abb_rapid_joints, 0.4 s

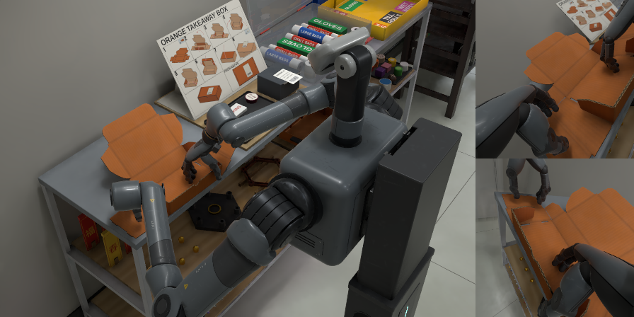R joints 48 51 -66 110 49 -65 46, 534 -74 829, -22 -6 -97, 87 43 -23, 72, tips 17 2 124, 28 92 125, 6 90 124, -17 91 121. L joints 18 42 -29 107 41 -56 18, 594 161 840, 4 -16 -99, -91 40 -10, 50, tips 17 -14 124, 27 -80 125, 6 -81 125, -16 -80 121. Torso joints 637. Base. Camera -380 865 2002, 49 -59 -65, -78 -62 -2
T_ROB_R: MoveAbsJ [48.3,50.6,-66.0,110.3,49.3,-64.7,45.9], vmax, fine, tool0;
T_ROB_R: g_MoveTo 72.1;
T_ROB_R: Set_thumb [17.0,2.3,123.6];
T_ROB_R: Set_index [27.7,92.0,124.9];
T_ROB_R: Set_middle [5.6,89.7,124.3];
T_ROB_R: Set_ring [-16.5,91.0,121.1];
T_ROB_L: MoveAbsJ [18.4,42.0,-29.3,107.1,41.2,-55.8,18.3], vmax, fine, tool0;
T_ROB_L: g_MoveTo 49.8;
T_ROB_L: Set_thumb [17.3,-14.0,123.8];
T_ROB_L: Set_index [26.6,-79.9,124.6];
T_ROB_L: Set_middle [5.6,-80.6,124.8];
T_ROB_L: Set_ring [-15.5,-79.9,121.0];
Set_torso [637.5];
Set_base [0.0,0.0,0.0];

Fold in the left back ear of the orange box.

T_ROB_R: MoveAbsJ [48.7,49.1,-66.8,107.3,52.2,-64.8,43.9], vmax, fine, tool0;
T_ROB_R: g_MoveTo 84.0;
T_ROB_R: Set_thumb [16.5,2.9,123.6];
T_ROB_R: Set_index [27.8,91.3,124.2];
T_ROB_R: Set_middle [5.6,112.8,124.2];
T_ROB_R: Set_ring [-16.7,91.3,121.1];
T_ROB_L: MoveAbsJ [36.5,40.4,-32.6,82.9,61.1,-64.0,1.0], vmax, fine, tool0;
T_ROB_L: Set_thumb [17.4,-14.6,123.9];
T_ROB_L: Set_index [26.3,-79.5,124.4];
T_ROB_L: Set_middle [5.6,-80.8,125.1];
T_ROB_L: Set_ring [-15.9,-79.8,121.0];
Set_torso [636.5];
